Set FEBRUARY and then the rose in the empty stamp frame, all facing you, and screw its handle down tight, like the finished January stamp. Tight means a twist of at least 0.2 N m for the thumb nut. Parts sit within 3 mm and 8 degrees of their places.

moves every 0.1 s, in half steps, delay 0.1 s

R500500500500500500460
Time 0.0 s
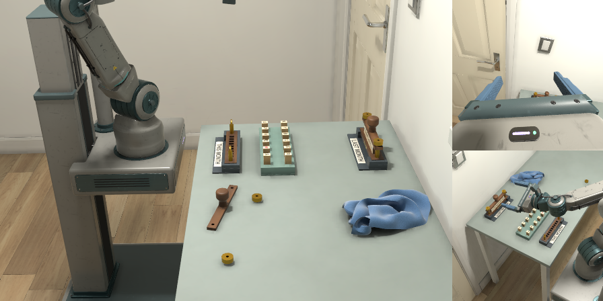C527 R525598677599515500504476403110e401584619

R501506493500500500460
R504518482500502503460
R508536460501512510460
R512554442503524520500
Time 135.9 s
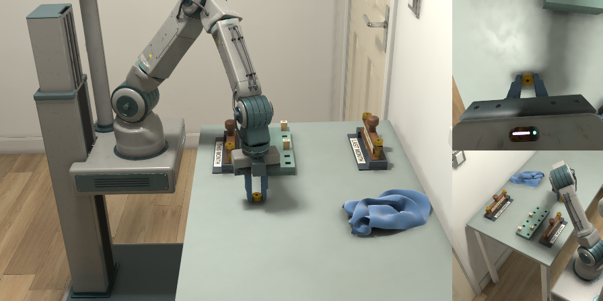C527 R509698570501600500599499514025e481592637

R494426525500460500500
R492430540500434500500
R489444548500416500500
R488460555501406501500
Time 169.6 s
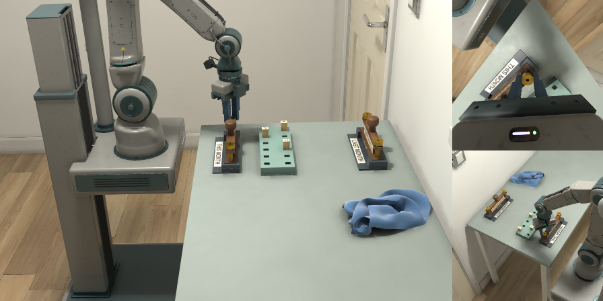C527 R496685652501600500570499571023e427571659

R501500501500588500500
R501500501500566500500
R501500501500550500500
R501500501500546500500
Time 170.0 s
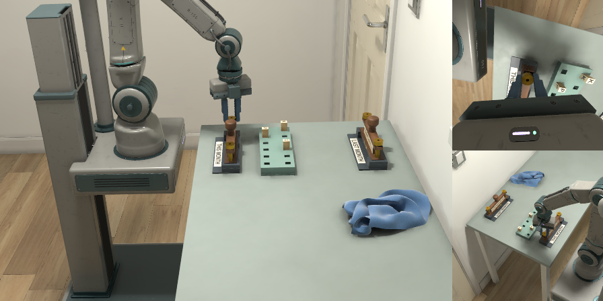C527 R496685652500600500597500522023e427571659

R501500501500546500500
R501500501500548497500
R501500501500548497500
R501500501500546500500
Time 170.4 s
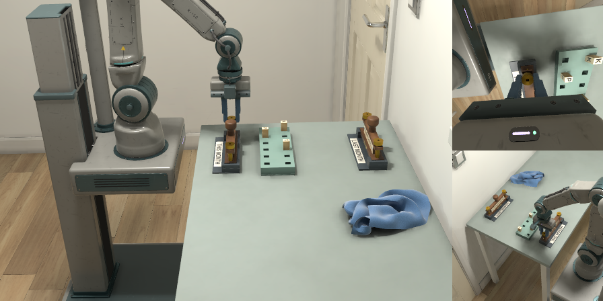C527 R496685652500600500599500490023e427571659

R501500501500536500500
R501500501500524500500
R501500501501518499500
R501500501500516500500
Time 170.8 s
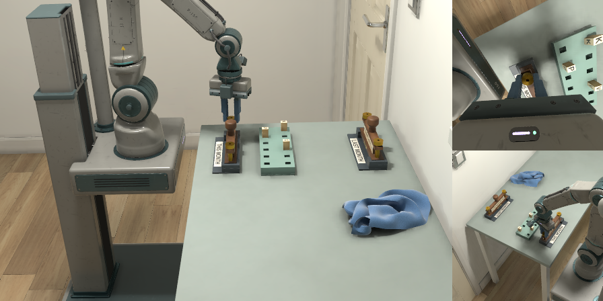C527 R496685652500600500594500465023e427571659

R501500501500516500500
R503500500500516500500
R500500500500494500500
hold
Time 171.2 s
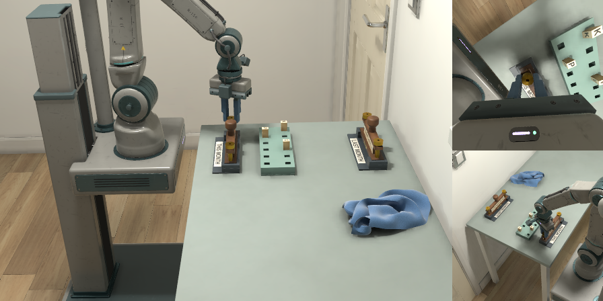C527 R496685652500600500590500456023e427571659

hold
hold
hold
R500500500500518500500
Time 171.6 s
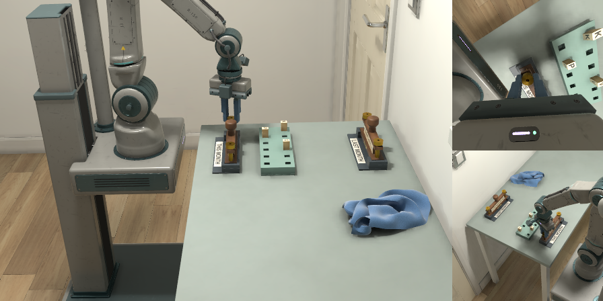C527 R496685652500600500592500460023e427571659

R500500500500534500500
R500500500500530500500
R500500500500516500500
hold
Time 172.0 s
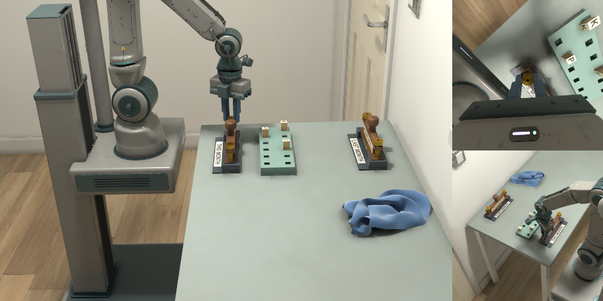C527 R496685652500600500584500446023e427571659

hold
R500500500500502500523
hold
hold
